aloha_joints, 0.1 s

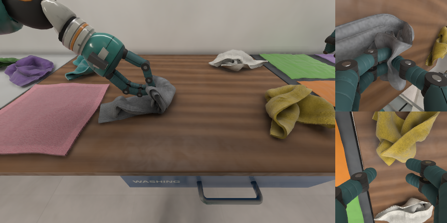R joints 79 87 -75 94 108 -75 -67, 457 -384 951, 0 18 -98, 0 98 18, 40, tips 0 -29 145, 12 28 146, -12 28 147. L joints 51 49 -48 100 -88 55 -43, 458 52 862, 6 -71 -70, 4 -70 71, 0, tips 0 9 146, 12 -8 147, -12 -9 147. Torso joints 479. Base. Head 0 45. Camera 189 0 1035, 71 0 -71, 0 -100 0
[0.889, 0.863, -0.844, 1.739, -1.538, 0.954, -0.759, 0.00, 0.000, 0.009, 0.146, 0.012, -0.008, 0.147, -0.012, -0.009, 0.147, 1.378, 1.514, -1.310, 1.644, 1.889, -1.313, -1.175, 0.31, 0.000, -0.029, 0.145, 0.012, 0.028, 0.146, -0.012, 0.028, 0.147, 0.479, 0.000, 0.000, 0.000, 0.001, 0.785]

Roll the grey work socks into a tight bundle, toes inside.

[0.823, 0.873, -0.814, 1.743, -1.509, 0.898, -0.802, 0.00, 0.000, -0.013, 0.133, 0.012, 0.010, 0.138, -0.012, 0.009, 0.138, 1.378, 1.514, -1.310, 1.644, 1.889, -1.314, -1.175, 0.31, 0.000, -0.029, 0.145, 0.012, 0.027, 0.147, -0.012, 0.028, 0.147, 0.479, 0.000, 0.000, 0.000, 0.001, 0.785]
